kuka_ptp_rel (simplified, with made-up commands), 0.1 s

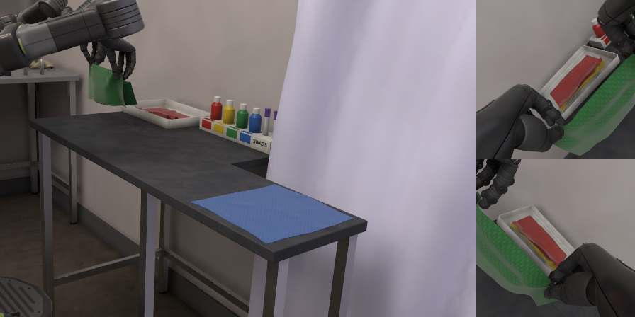R joints 124 41 -99 123 69 -72 74, 479 -90 176, 10 0 -100, 97 23 9, 0, tips 16 38 127, 23 53 127, 3 52 128, -13 47 122, -28 49 109. L joints 97 37 -66 122 61 -95 63, 478 86 190, 10 0 -100, -97 24 -10, 2, tips 14 -43 124, 22 -55 126, 4 -65 124, -13 -55 121, -28 -56 110. Torso joints 192. Base. Camera -406 -1652 445, 64 71 -28, 75 -65 7

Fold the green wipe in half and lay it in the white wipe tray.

R: PTP_REL {A1 -0.14, A2 0.00, A3 -0.15, A4 -0.11, A5 -0.86, A6 0.12, A7 -0.02}
L: PTP_REL {A1 -0.17, A2 -0.01, A3 -0.14, A4 -0.10, A5 -0.83, A6 0.48, A7 -0.11}
L: GRIP(0.6)
